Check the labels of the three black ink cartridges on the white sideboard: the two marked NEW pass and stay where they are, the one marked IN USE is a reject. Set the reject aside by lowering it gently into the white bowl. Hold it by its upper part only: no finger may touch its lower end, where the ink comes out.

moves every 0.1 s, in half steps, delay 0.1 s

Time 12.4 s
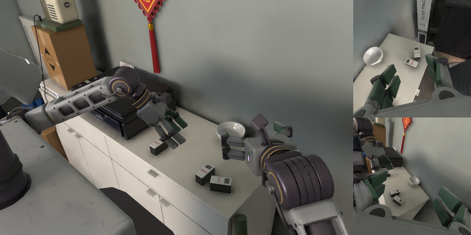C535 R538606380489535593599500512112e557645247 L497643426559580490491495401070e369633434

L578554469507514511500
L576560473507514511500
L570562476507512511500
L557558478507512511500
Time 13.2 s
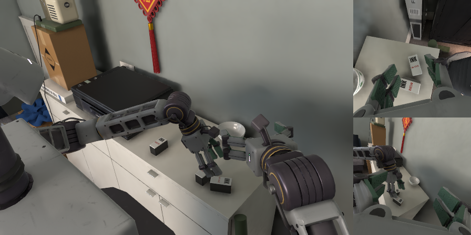C535 R538606380489535593599500512112e557645247 L521665417546588489476500403070e399643434

hold
hold
L497496501
hold
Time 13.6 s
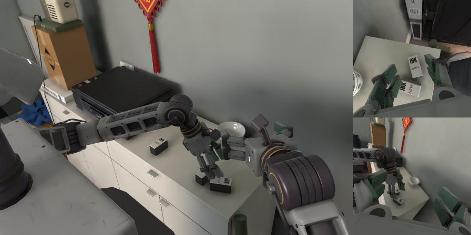C535 R538606380489535593599500512112e557645247 L521666417546588489476500403070e399643433

hold
L497494501
hold
hold
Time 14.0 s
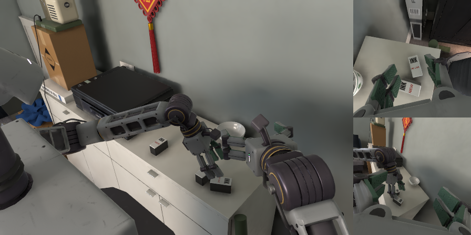C535 R538606380489535593599500512112e557645247 L521666418546588489477500403070e399643433

L497496498
hold
L498498499500500500489
L503512495
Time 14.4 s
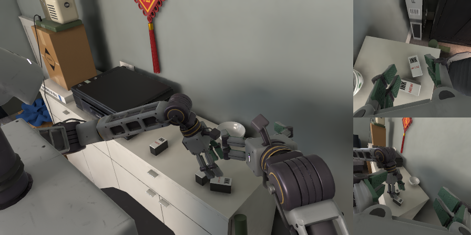C535 R538606380489535593599500512112e557645247 L521666417546588489477500403068e398643433

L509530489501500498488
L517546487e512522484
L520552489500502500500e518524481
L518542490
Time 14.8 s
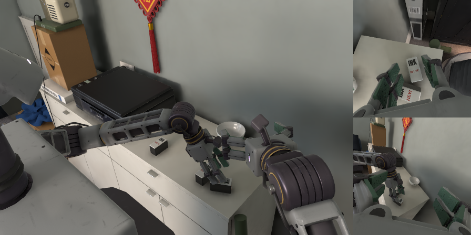C535 R538606380489535593599500512112e557645247 L525675415546588488476500403056e401647431

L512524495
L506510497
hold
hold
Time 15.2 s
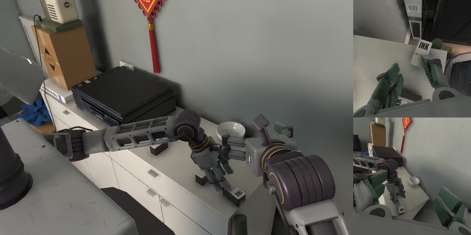C535 R538606380489535593599500512112e557645247 L527679415546588488476500403056e402648429

L496480500500502500500
L496462500500508500503
L498460499501520498500
L499468497501530498504
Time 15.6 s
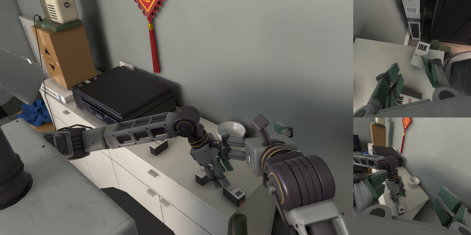C535 R538606380489535593599500512112e557645247 L526673414545588485469501405059e403646431

L500472496500536500500
L502470492498538499503
L505474487498536499500
L506478485500536500503
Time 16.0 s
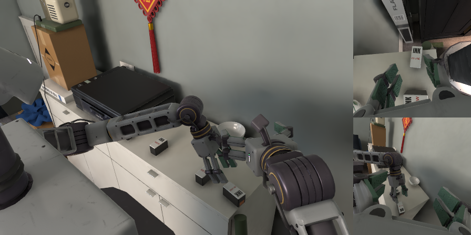C535 R538606380489535593599500512112e557645247 L527668413540588474445501417065e407643433

L508482482500536500500
L511486481500536500503
L510492483500530500500
L506496485500524500500
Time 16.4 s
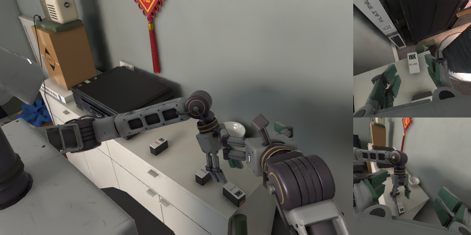C535 R538606380489535593599500512112e557645247 L530666409532588464425501434070e414640433

L502496492500514500500
hold
hold
L504518493500498500494
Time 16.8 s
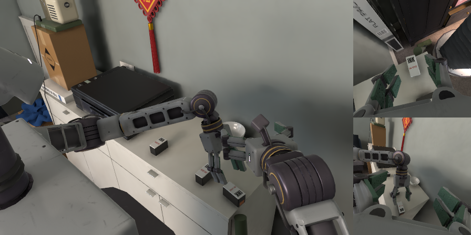C535 R538606380489535593599500512112e557645247 L530666408530588462421500439070e416640433

L513538486500498500489
L517550480
L517550480500498500494
L510538483
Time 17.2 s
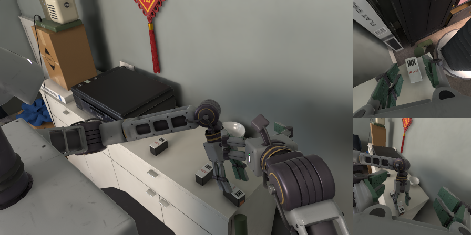C535 R538606380489535593599500512112e557645247 L534676405530588463422500438056e418643430

L504520489
L500506496e505510491
hold
L498498499
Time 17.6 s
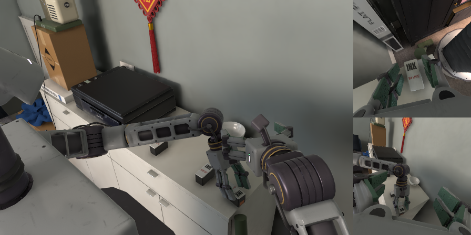C535 R538606380489535593599500512112e557645247 L535679404530588463422500437056e418645429

hold
L498496499500500500467
hold
hold
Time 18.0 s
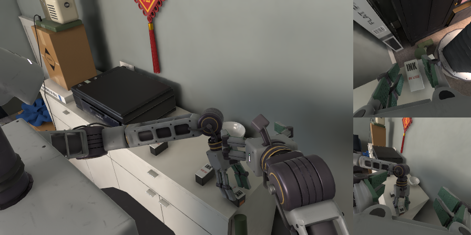C535 R538606380489535593599500512112e557645247 L535679403530588463422500437046e419645429

hold
hold
hold
hold
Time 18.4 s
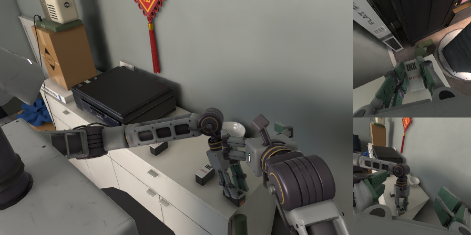C535 R538606380489535593599500512112e557645247 L535679403530588463422500437033e419645429

hold
L497480501
L498460503
L500442516
